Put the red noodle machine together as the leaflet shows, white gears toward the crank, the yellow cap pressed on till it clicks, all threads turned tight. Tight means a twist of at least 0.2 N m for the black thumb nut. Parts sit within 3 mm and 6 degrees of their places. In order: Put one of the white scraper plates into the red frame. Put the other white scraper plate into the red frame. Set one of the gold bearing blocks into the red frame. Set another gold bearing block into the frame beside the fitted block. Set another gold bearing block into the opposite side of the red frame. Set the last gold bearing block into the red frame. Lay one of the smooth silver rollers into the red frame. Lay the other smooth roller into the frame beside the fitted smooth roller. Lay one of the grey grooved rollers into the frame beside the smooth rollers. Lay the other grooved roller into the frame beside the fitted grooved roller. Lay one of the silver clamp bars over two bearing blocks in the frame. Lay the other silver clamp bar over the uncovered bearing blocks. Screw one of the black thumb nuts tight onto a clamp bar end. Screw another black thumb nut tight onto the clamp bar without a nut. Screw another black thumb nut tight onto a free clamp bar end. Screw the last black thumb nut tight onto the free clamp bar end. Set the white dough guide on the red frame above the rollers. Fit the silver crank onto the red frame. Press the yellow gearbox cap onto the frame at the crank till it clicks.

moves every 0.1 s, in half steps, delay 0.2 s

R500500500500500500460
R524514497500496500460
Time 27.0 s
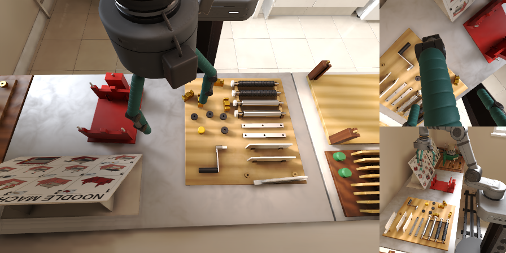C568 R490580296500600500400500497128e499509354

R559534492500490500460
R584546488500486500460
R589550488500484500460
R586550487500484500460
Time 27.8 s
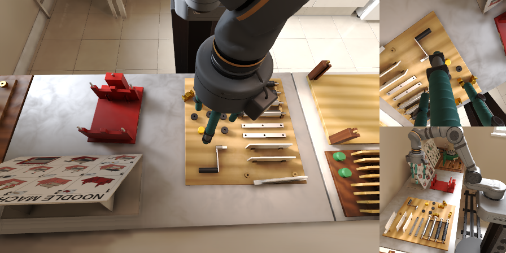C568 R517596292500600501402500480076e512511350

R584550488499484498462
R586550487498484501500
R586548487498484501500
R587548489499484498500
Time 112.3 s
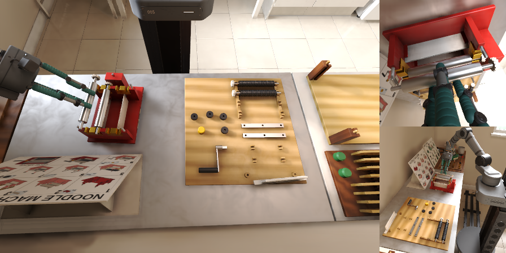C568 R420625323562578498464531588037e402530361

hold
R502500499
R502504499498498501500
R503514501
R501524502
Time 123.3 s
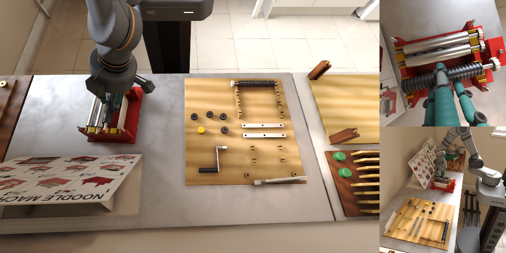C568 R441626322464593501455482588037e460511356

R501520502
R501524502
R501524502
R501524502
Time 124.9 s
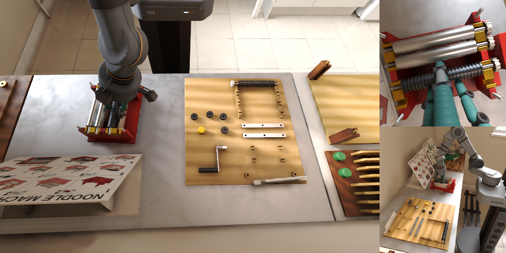C568 R440636322463593502456481588043e462516348

R519462500
R537462507502494499500
R556472515505486497500
R577488523510476494500
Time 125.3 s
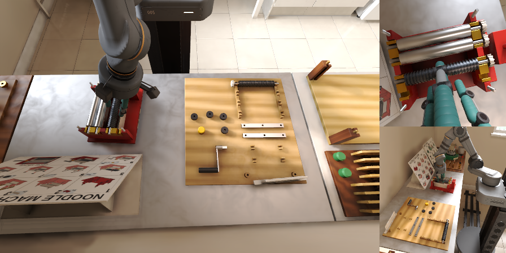C568 R444631322463593501455481587043e463514351

R593498529513468490500
R602502531513464490500
R603502533513464490500
R604504535513464490500
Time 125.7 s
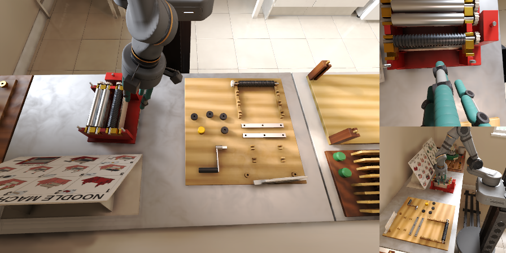C568 R461628327468595501438478575043e470510356

R603504533511464491500
R603502533510464489500
R605502534510464489500
R603504533510464489500
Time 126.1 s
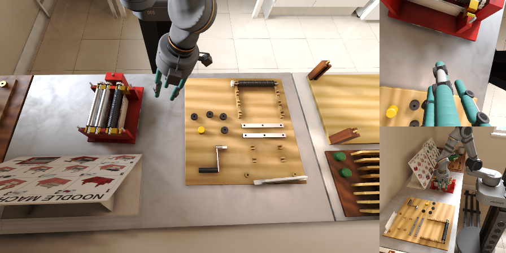C568 R484629335474596500418478553043e482509360

R603504533510462489500
R604502532508462490500
R604502532507462489500
R602502531507464489500
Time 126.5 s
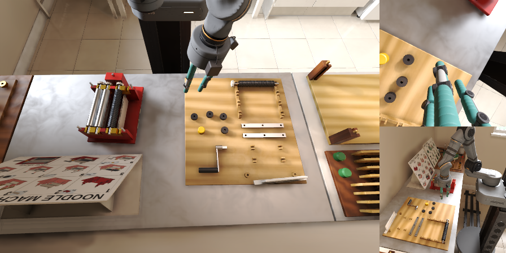C568 R507629342480598500405481526043e494509364

R602502531505464490500
R603504533505462490500e544514515
R604504535505462490500
R602502531504464488500
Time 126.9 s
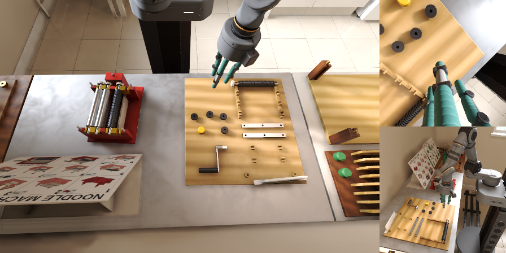C568 R530630349487599500401487497043e505511367

R603502530503464489500
R604502532503462489500
R600504532501462490500
R584512526501468490500
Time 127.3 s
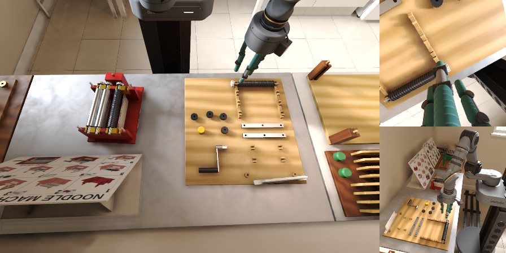C568 R552630357494600500405494469043e517514371

R564522519500478493500
R534524509500488496500
R510520501
R499510498
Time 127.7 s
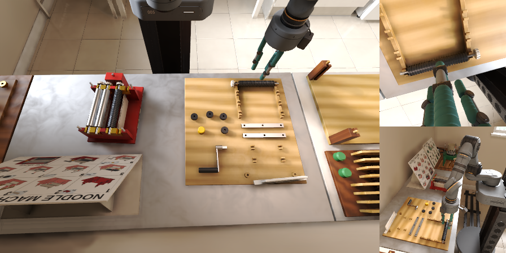C568 R569634362499600500414499449043e528519374

hold
hold
hold
R499524498
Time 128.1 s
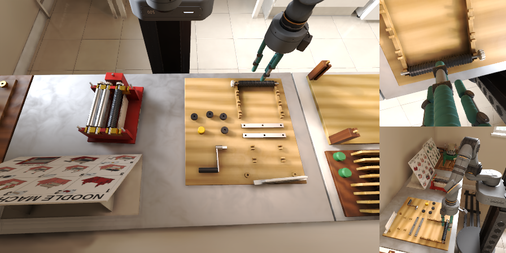C568 R569636362500600500414500448043e530521374

R499546498501502502500
R499552498
R500548500
R498536501
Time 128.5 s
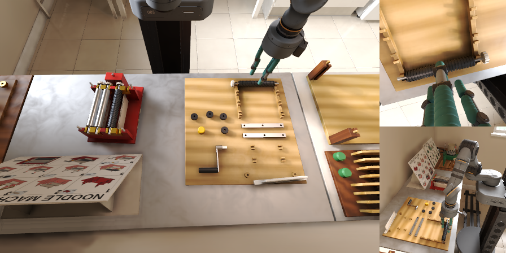C568 R569642362499600500414499449043e532523373

R498524501
R500512500
hold
hold
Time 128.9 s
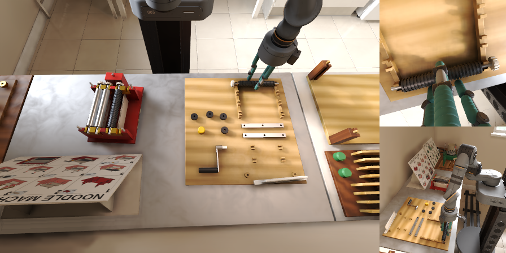C568 R569649362499600500414499449043e536528371

R500500500500500500487
R500500500
hold
hold
hold
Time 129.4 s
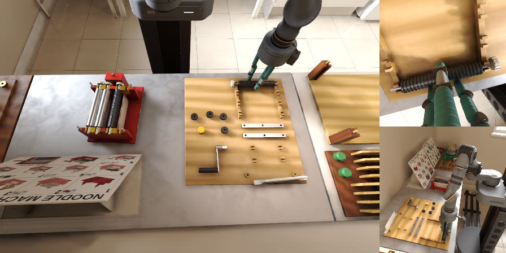C568 R569649362499600500414499449039e536529371

R500500500500500500491
hold
hold
R500478500
R494458499499502503500
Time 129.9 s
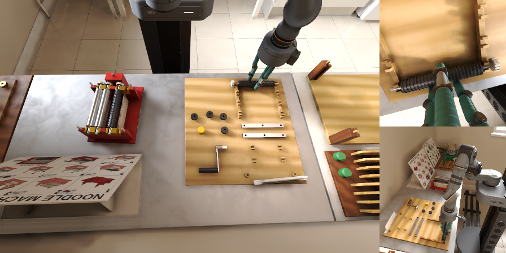C568 R569649362499600500414499449037e536529371

R471456492499512506500
R445464483500522507500
R419474472500530512500
R405480467498536515500
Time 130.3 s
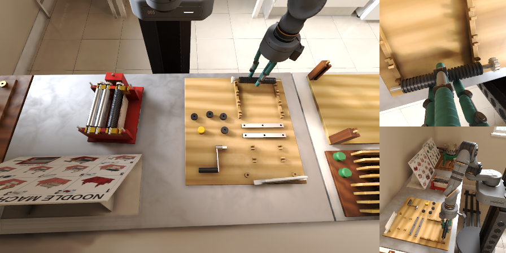C568 R567643361497600500412497452037e533524372

R400482468496538517500
R400482468496538517500
R402482467494536518500
R400482468493536519500
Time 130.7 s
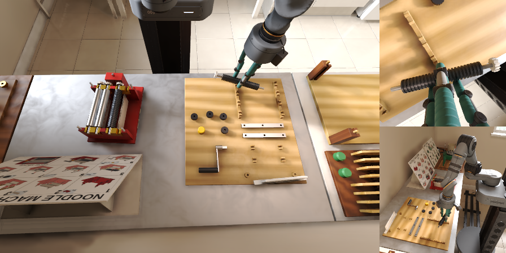C568 R547638355488599501404488476037e522519368

R400482468492538517500
R400482468491538515500
R399482466490536518500
R402482467490534518500
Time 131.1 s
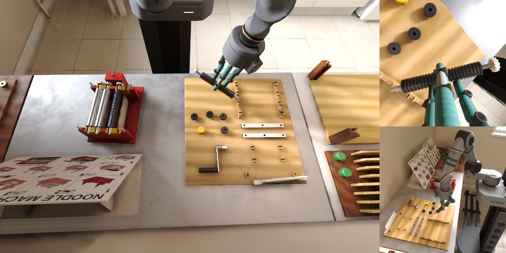C568 R525634347476597501403476505037e512516364

R402482467487534517500
R400482468484536517500
R400482468484536517500
R399482466485534518500
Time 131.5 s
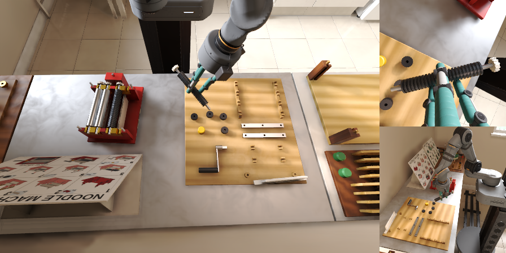C568 R503631340465594502412467533037e503514360

R402482467485532518500
R402482467483532518500
R400480468480532517500
R399480466480532517500
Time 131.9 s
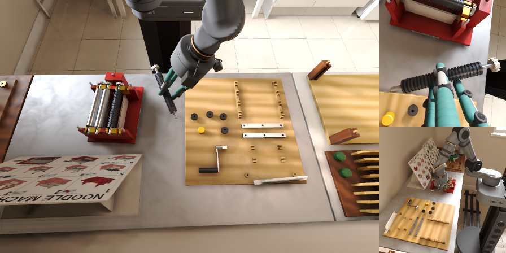C568 R481627333454589502428462559037e493513356

R401482465480532517500
R406486466480530517500
R428502474483522515500
R455520483487514510500
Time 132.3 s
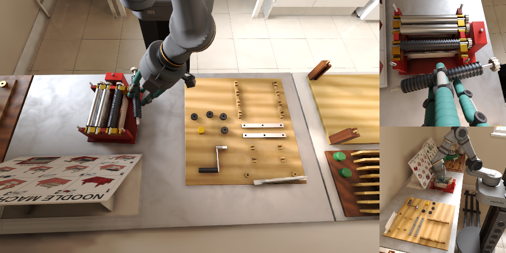C568 R459623325445583503450465579037e483513352

R479524492
R495520496
hold
R503502501500500500500
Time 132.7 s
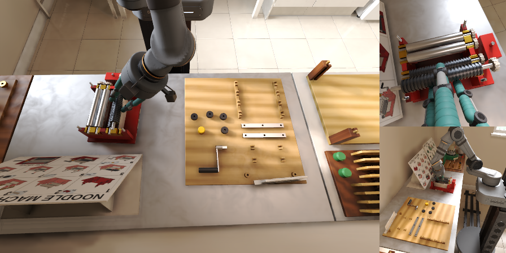C568 R447626322439579502463469588037e479517347

hold
hold
R500500500
R500504500
R500512500498500501500
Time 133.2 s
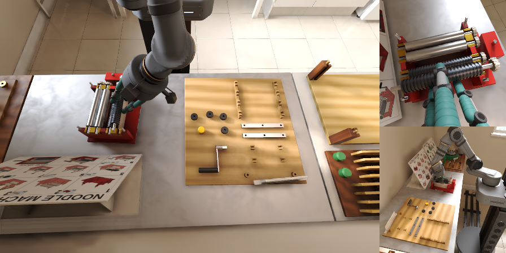C568 R448627321439579502463469588037e480518346

R501520502
R501522502
R500522500
R500522500
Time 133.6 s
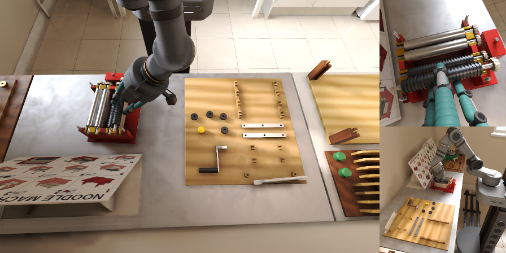C568 R448630322439579502463470588037e481520345

R501522502
R501518502
R502512499
R502506499
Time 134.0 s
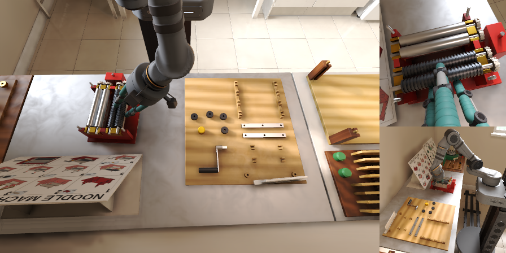C568 R448635322439579502463470588037e482523342

hold
hold
R500500500500500500510
R500500500500500500506
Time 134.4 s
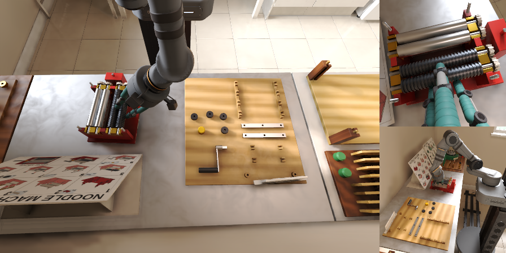C568 R448637322439579502464469588037e482525341

hold
hold
R503496501
R513482499
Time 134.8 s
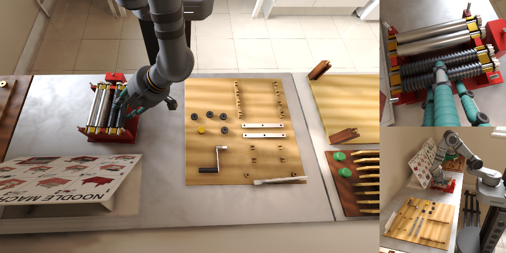C568 R448637322439579502464469588043e482525341

R528470499502498499500
R546470498504494495500
R562476497509486492494
R581488494517476489500
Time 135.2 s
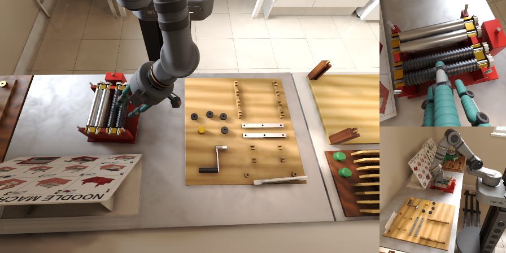C568 R452632322439580502462469587043e484522343

R597500494519470486492
R605504494520466483500
R606504496522464482500
R606504496522464482500
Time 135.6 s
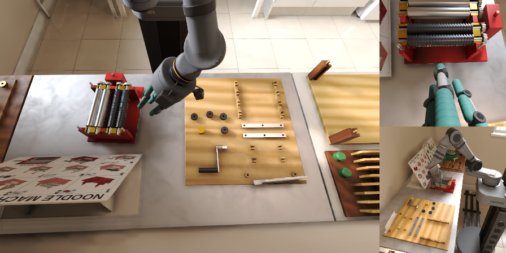C568 R471631321447585501443464574034e491519346

R605504494519462481500
R605504494517462482500
R604504497516462481500
R606504496515460482500
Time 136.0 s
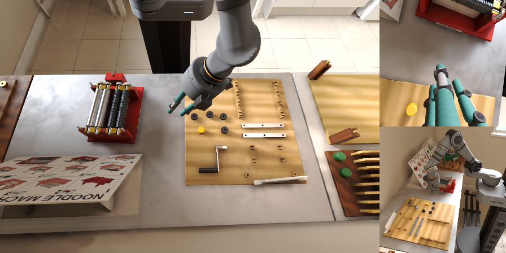C568 R494631320458591501421463548034e500519348

R606504493515460482500
R606504493512460481500
R605502494510460482500
R603502495509460480500
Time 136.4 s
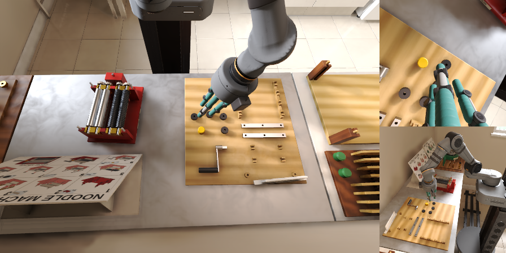C568 R518632319470595501406471518034e509522349

R605504494509458480500
R605504494507458481500
R606504493505460481500
R607502495503458482500
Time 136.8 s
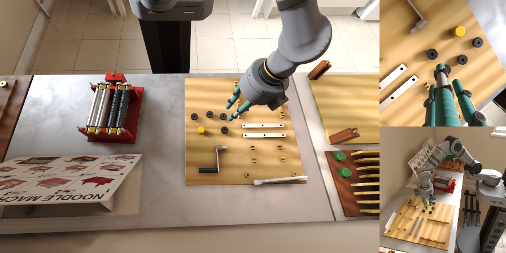C568 R541632318483599501402483486034e517525349

R601504496501460483500
R587514496499466484500
R563524496500474488500
R533524496500486493500
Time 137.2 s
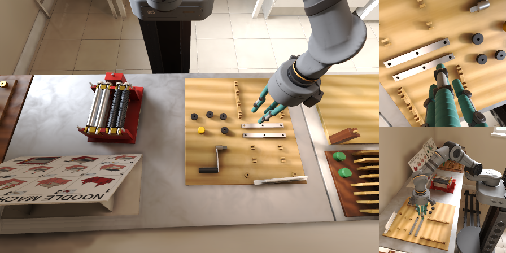C568 R564633317495600500410496457034e527531350

R510518496500496496500
R499510498
hold
hold
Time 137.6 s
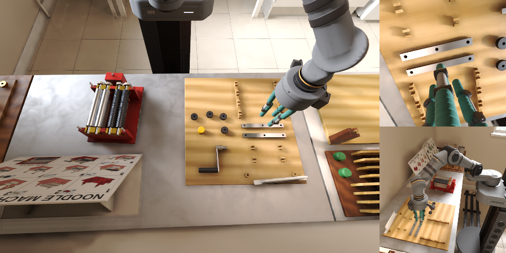C568 R570638317500600500414500448034e531535349

hold
R500522500
R500544500
R500554500e505534490
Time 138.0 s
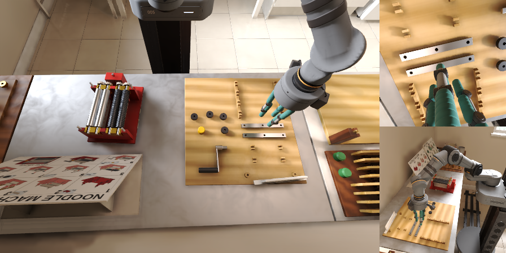C568 R570638317500600500414500449034e531535349

R502548499
R500536500
R500522500
R500512500
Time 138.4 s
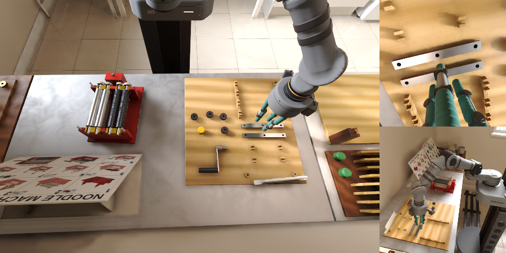C568 R570649317500600500414500449034e532542347

hold
hold
R500498500500500500484
hold
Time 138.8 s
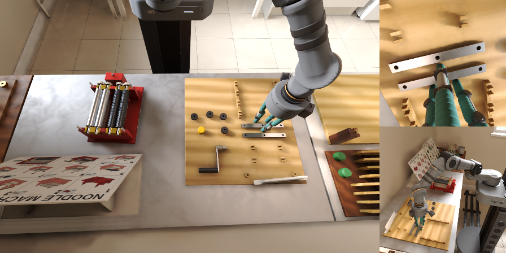C568 R570652317500600500414500449034e533544346

hold
hold
hold
hold
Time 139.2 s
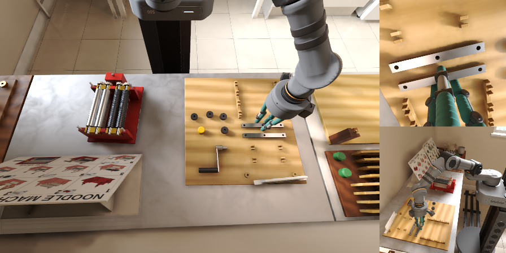C568 R570651317500600500414500449026e533544346

hold
R500500500500500500490
hold
hold
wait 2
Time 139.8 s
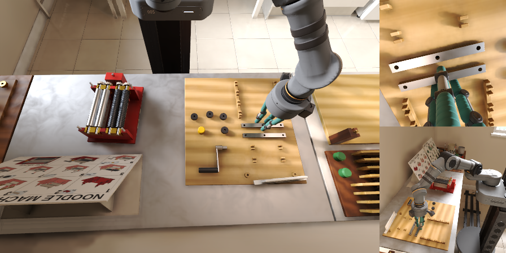C568 R570651317500600500414500449025e533544346

R498478501
R492454503
R468440506
R439442512
R418454515500502500500
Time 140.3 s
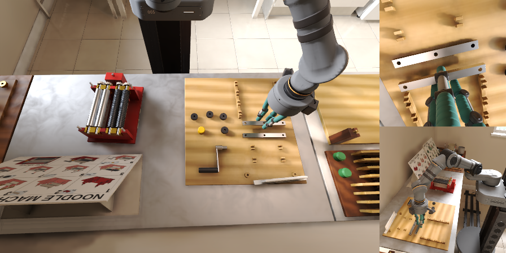C568 R569645317500600500414500449025e531540347

R406466518
R399476520
R398480521
R398484521501502502500
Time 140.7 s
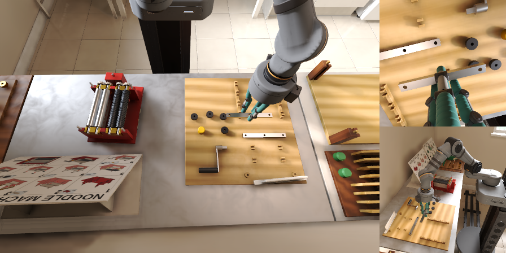C568 R550636320501600499414500449025e517527350

R398484521
R395484520
R395482520503502501500
R398482521
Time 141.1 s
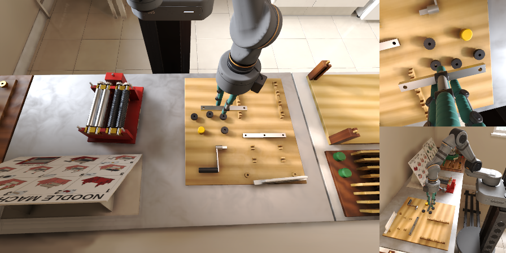C568 R528633325501600499414500450025e501517354

R398484521
R398484521
R398484521501502502500
R397484519
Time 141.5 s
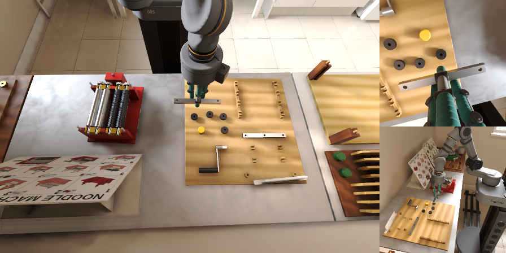C568 R505629329501600499413500451025e484511359

R397484519
R398484521501502502500
R398484521
R397484519
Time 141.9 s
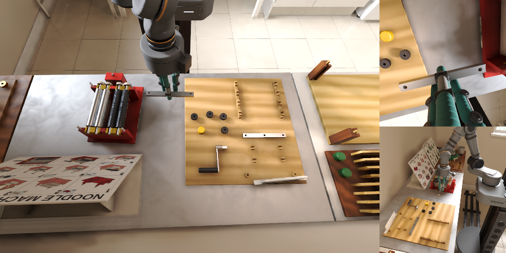C568 R482626334501600499413500451025e467506365

R397484519
R397484519501502502500
R398484521
R398484521
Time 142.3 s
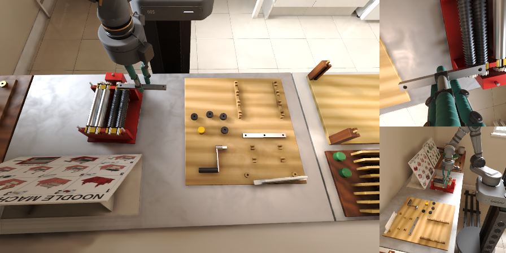C568 R459622338501600500412501452025e453503374

R403486518499502503500
R424502514
R450520510
R476524503
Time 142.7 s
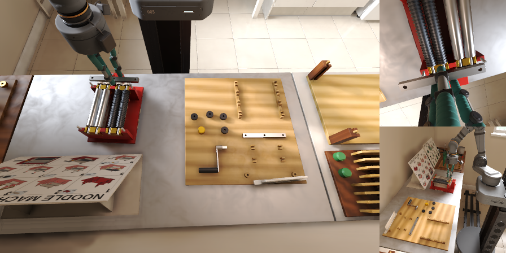C568 R438620342501600499412500453025e441502382

R494518499
R500510500
hold
hold
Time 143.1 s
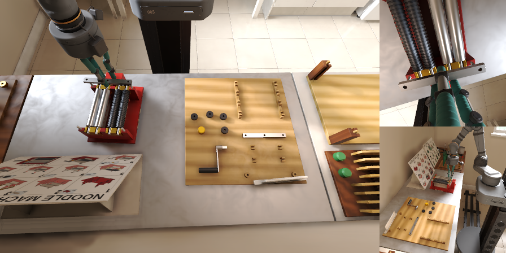C568 R433624343500600500412500453025e438504379

hold
R502500503
R503502505
R502506503e494506501
R500510500e492508498
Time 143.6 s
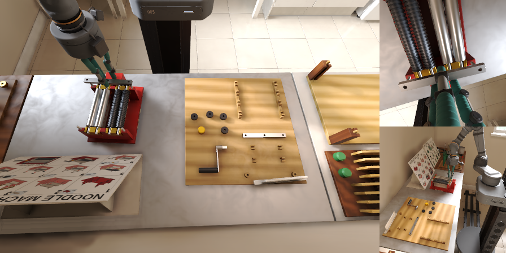C568 R433625343500600500412499453025e438504379

R500510500e495506496
R502508499e496504498
hold
R500500500
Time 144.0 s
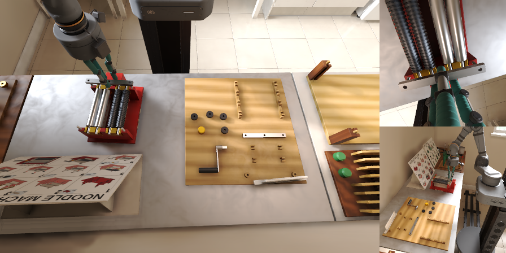C568 R433626344500600499412499453025e437505378

hold
hold
R500506500
R500512500
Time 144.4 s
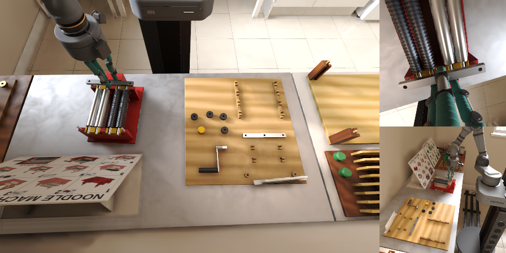C568 R433627344500600499412499453025e436506378

R500514500
R500514500e495508496
hold
hold
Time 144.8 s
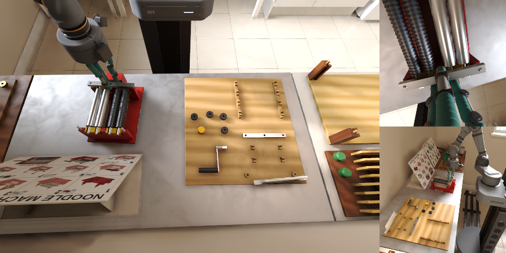C568 R433630343500600500412499453025e436506376

hold
R501500502500500500510
R500500500500500500505
hold
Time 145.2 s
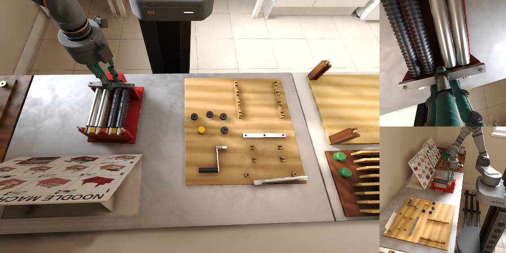C568 R433630344500600499412499453025e436507376

R499500503
R501498502
R504480502
R510462501
R539464490
